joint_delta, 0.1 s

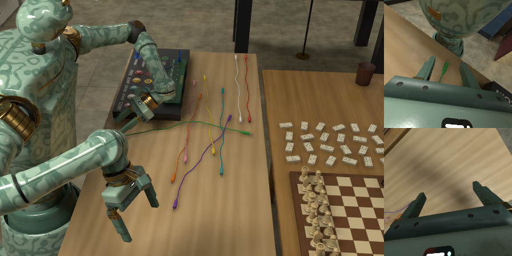R joints 137 82 -108 115 -131 110 -161, 485 -444 1002, 32 -13 -94, -39 -92 -1, 110. L joints 89 54 -106 112 160 -91 99, 293 165 815, -74 -44 -51, -52 86 0, 57. Torso joints 221. Base. Camera 663 -1176 1840, -6 79 -60, 100 8 1

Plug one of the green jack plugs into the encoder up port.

R500500500500500499500500 L477490499479483512480500 B500500500
